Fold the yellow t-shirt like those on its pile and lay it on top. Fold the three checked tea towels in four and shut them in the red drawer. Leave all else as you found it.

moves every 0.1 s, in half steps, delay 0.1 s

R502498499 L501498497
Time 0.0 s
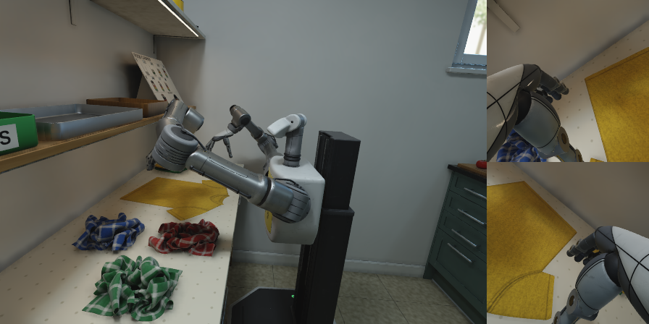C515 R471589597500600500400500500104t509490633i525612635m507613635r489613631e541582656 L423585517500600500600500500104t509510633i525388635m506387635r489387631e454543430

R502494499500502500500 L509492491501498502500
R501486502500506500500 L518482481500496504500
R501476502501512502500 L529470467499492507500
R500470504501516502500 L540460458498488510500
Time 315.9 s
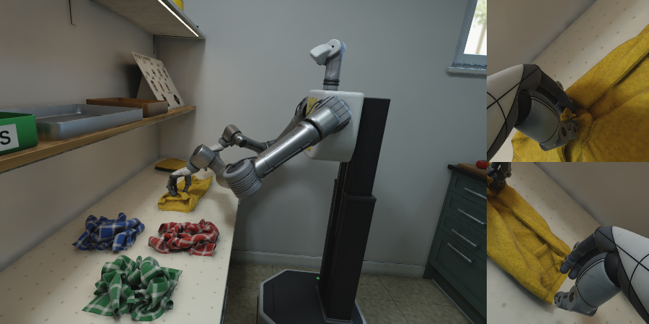C515 R458610605497600499401497486028t515528634i525573635m507573635r489573632e553589658 L432623540497600501597503475007t518456630i524434633m507431634r489430632e503571455

L504482498t498508503i501497501r500503500
L504468498t498507503i501497501r500503500
L502452499t498505502
L502442499t498509502i500497501m500497500r500496500
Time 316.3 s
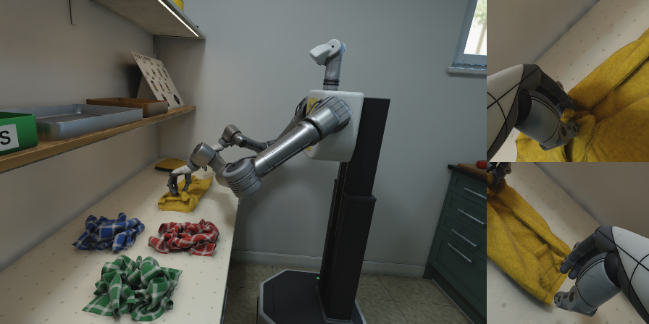C515 R458610605497600499401497486028t515528634i525573635m507573635r489573632e553589658 L433620539497600501597503475012t517460632i525433634m507432635r489434632e502570454

L504440500t498510501i500494501m500494501r500491500
L504452498i500495501e483474497
L502472499
hold
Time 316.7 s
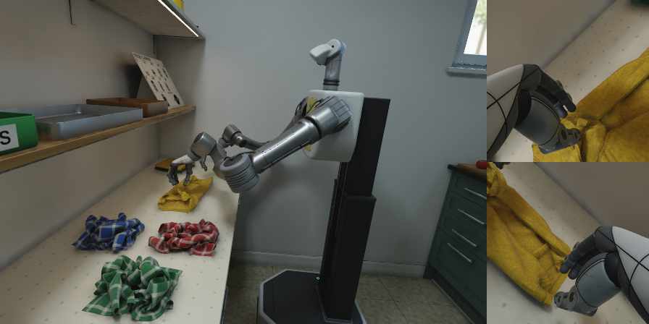C515 R458610605497600499401497486028t515528634i525573635m507573635r489573632e553589658 L433608540497600501597504475027t515471634i525427635m507427635r489427632e499565453

hold
hold
B500502498
B500510489
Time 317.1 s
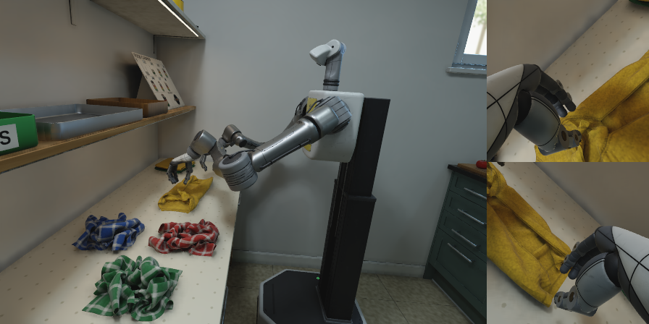C515 R458610605497600499401497486028t515528634i525573635m507573635r489573632e553589658 L433607540497600501597503475029t515472634i525427635m507426636r489426632e499564453

B501523475
B502537461
B503548449
B504555441
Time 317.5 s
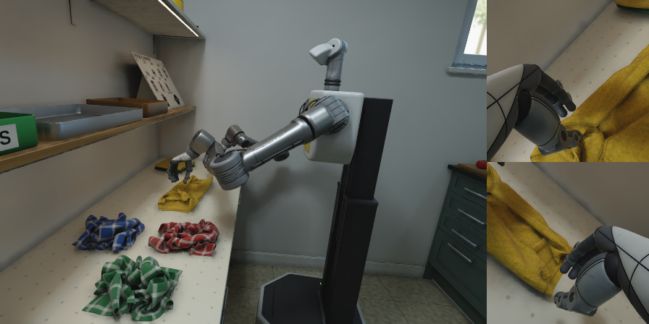C515 R463610606497600499400497495028t515528634i525573635m507573635r489573632e560589652 L432607543497600501594503467029t515472634i525427635m507426636r489426632e492564451

B505560436
B505561434
B505559436
B504553442
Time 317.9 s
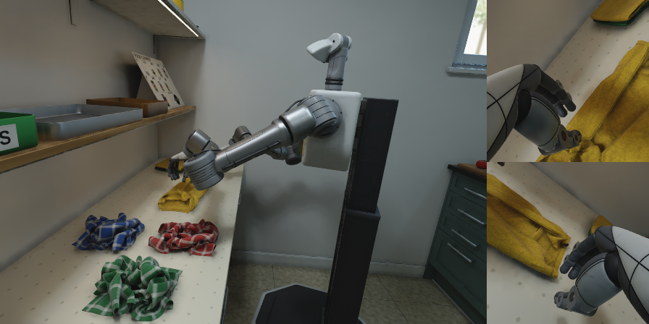C515 R473610606497600500401497514028t515528634i525573635m507573635r489573632e577589634 L430607551497600502586503449029t515472634i525427635m507426636r489426632e472564449

B503545452
B502534464
B501521478
hold
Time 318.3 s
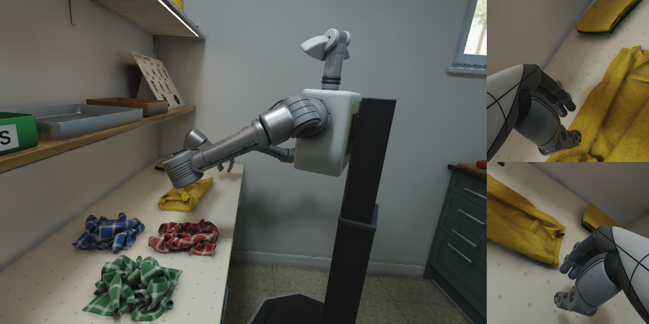C515 R479610605497600501404497527028t515528634i525573635m507573635r489573632e587589617 L429607555498600502579503438029t515472634i525427635m507426636r489426632e456564450

hold
hold
hold
hold
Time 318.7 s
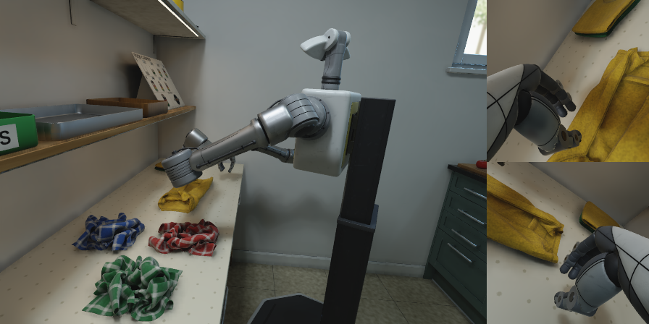C515 R480610606497600501404497528028t515528634i525573635m507573635r489573632e588589615 L430607556497600502578503438029t515472634i525427635m507426636r489426632e454564450

hold
hold
hold
R497498499t500499500i500501500m500501500r500501500 L502498514500504500500t500501500i500499500m500499500
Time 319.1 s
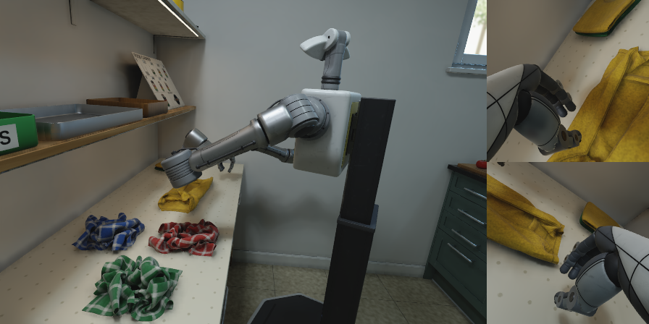C515 R480610605497600501404497528028t515528634i525573635m507573635r489573632e588589615 L430607556498600502578503438029t515472634i525427635m507426636r489426632e454564450

R492498497500498500500t499496500i500504500m500504500r500505500 L502498532500510500500t499504500i500496500m500496500r500496500
R488498497t499495500i500505500m500506500r500506500 L501498550501516502500t499506500i500494500m500494500r500494500
R483500497500496500500 L499500560499520503500
R481500498 L499500566499522503500
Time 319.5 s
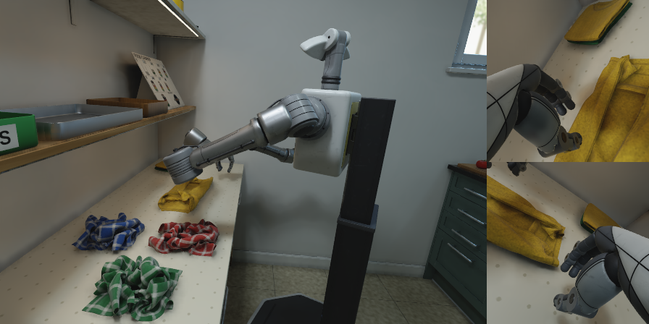C515 R478610605497600501404497527037t514524634i525577635m507578635r489578632e586589615 L430607564497600502572503431038t514476634i525422635m507422636r489421632e454563455

R481498498501496502500t500499500 L500498568502524504500
R482500495501496502500 L502498567502524504500
R482500495500496500500 L503500565501524502500
R483500497500496500500 L501502561501526502500e503476556
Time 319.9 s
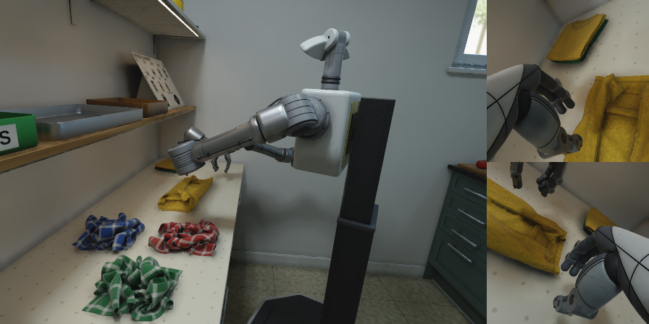C515 R473611605497600501403496524039t514523634i525578635m507579635r489579632e583588615 L429608579496600502559504419041t514478634i525420635m507420636r489420632e455560467

R483500497500496500500 L501502559502526504500e505476555
R485502496500496500500 L501502555502524504500e510480555
R487502495501496502500 L502504552501524502500
R487502495501496502500 L502504548501526502500
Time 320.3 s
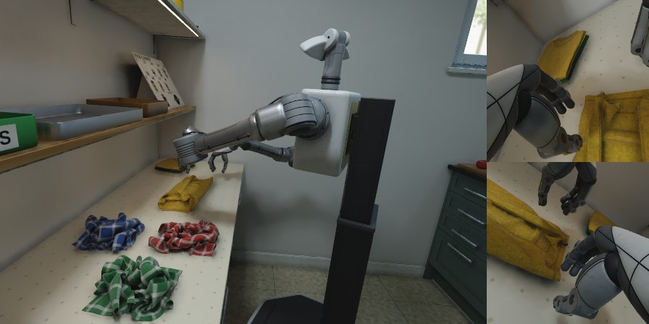C515 R469612604497600500402497521039t514523634i525578635m507579635r489579632e579588615 L429609592495600502542504410041t514478634i525420635m507420636r489420632e456555479

R485502496500496500500 L501506546502524504500
R488508497 L499514542503522501500
R489518496500498500500 L500524539503520497500
R491528495 L502532532502516495500
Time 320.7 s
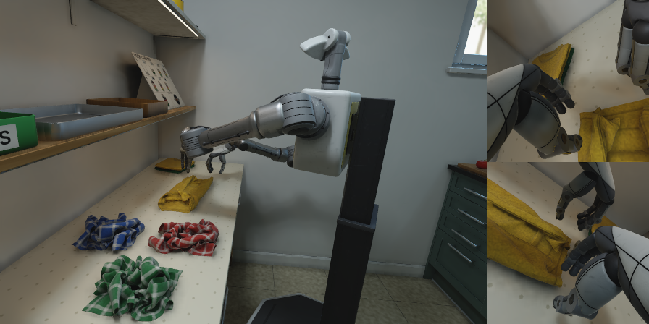C515 R466613604497600500402497518039t514523634i525578635m507579635r489579632e577587615 L429612603495600503526504403041t514478634i525420635m507420636r489420632e459551490

R492532497 L502538523502512495500
R494528496 L500532515501508497500
R497520497 L501522508502504499500
L503510501502502499500
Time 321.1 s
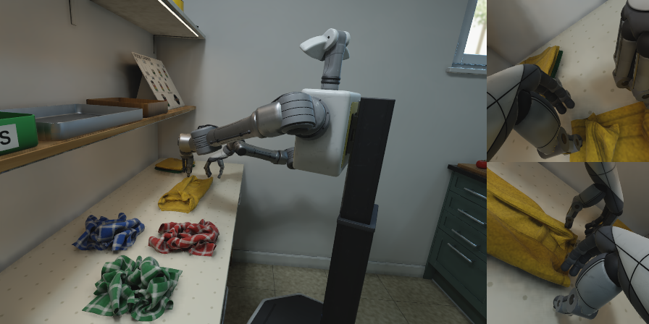C515 R464620604497600500402497518039t514523634i525578635m507579635r489579632e576589613 L429620609499600504518504402041t514478634i525420635m507420636r489420632e466551502

R501500497
hold
hold
hold
hold
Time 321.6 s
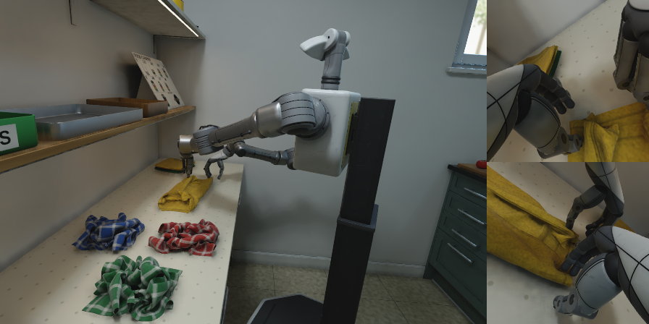C515 R464621604497600500402497518039t514523634i525578635m507579635r489579632e577590612 L429621609500600504517504402041t514478634i525420635m507420636r489420632e468551504

L504496494
L506494493
hold
L502496495
hold
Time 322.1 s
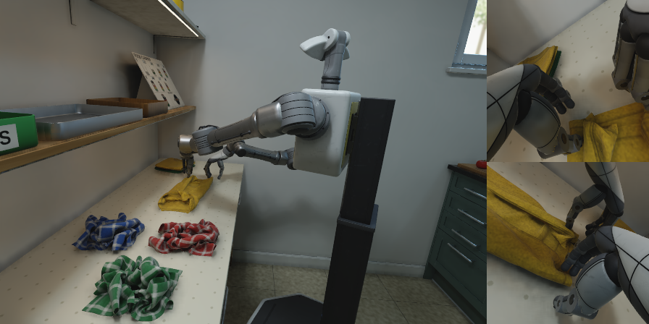C515 R464621604497600500402497518039t514523634i525578635m507579635r489579632e577590612 L429621609499600504517504402041t514478634i525420635m507420636r489420632e467551503

hold
R501504497 L502502495
R501512497 L502510495
R499520498 L503516497
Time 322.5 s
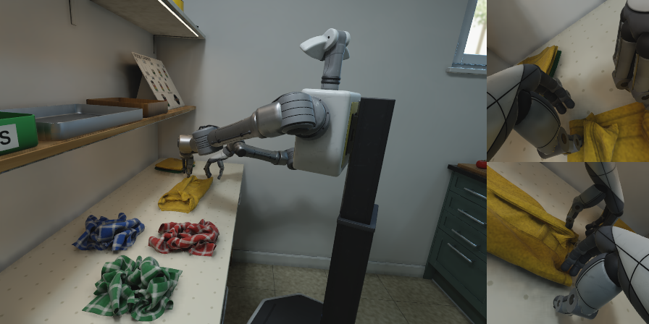C515 R464621604497600500402497518039t514523634i525578635m507579635r489579632e577590612 L429621609499600504517504402041t514478634i525420635m507420636r489420632e468551503

R499520498 L503516497
R501516497 L503512497
R501510497 L503506497
R501508497 L504506494
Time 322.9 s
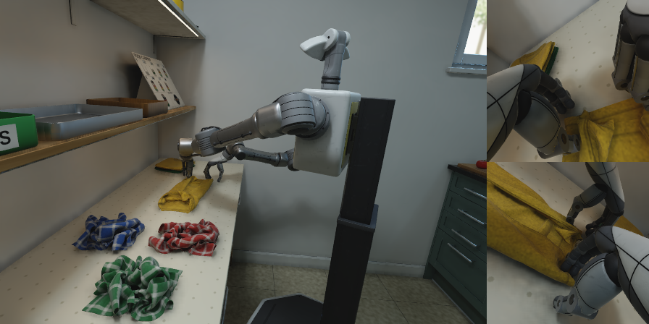C515 R464625604497600500402497518039t514523634i525578635m507579635r489579632e577591611 L429625609500600504517504402042t514478634i525420635m507420636r489420632e470552505

L503504497
R500506496 L503502497
Ri500501500
Lt500500501
